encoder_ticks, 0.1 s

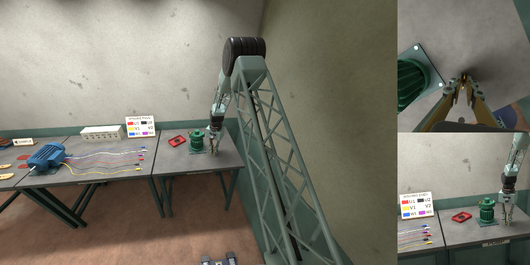R joints 1 53 96 0 31 37, 853 -9 25, 0 0 -100, -61 -79 0, 16. Torso joints 157. Camera 67 200 803, 81 -9 -58, -11 -99 0
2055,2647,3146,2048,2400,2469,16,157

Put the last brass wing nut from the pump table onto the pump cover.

2055,2640,3148,2048,2405,2469,0,157
